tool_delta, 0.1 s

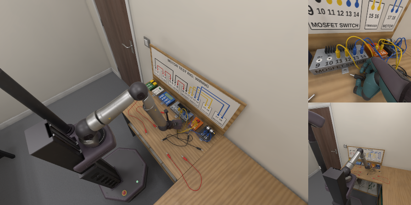R 112 1041 565, -1 87 49, 100 0 3, 10, tips 18 29 107, 18 65 108, 6 44 74, -10 40 66, -22 39 59. Base. Camera 1862, -6 80 60, 100 7 0

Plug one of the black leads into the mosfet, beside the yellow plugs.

R498500506500500500501t500500500i500500500m500500500r500500500l500500499 B500500500
